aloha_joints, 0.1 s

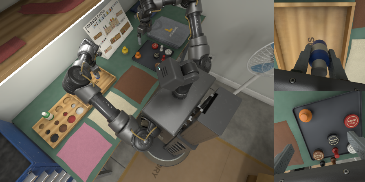R joints -47 143 61 103 -81 32 145, 515 -287 198, 0 0 -100, 10 -100 0, 110. L joints 119 5 -122 75 -70 34 -120, 610 129 119, 0 -1 -100, -99 14 0, 33. Torso joints 586. Base. Camera 0 352 958, 32 -32 -89, -76 -65 -4
[2.083, 0.093, -2.130, 1.315, -1.216, 0.601, -2.100, 0.30, -0.822, 2.503, 1.068, 1.797, -1.410, 0.564, 2.532, 1.00, 0.586, 0.000, 0.000, 0.000]

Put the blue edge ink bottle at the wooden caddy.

[2.074, 0.084, -2.146, 1.283, -1.215, 0.617, -2.123, 0.25, -0.830, 2.518, 1.062, 1.774, -1.409, 0.567, 2.521, 1.00, 0.586, 0.021, 0.000, -0.005]
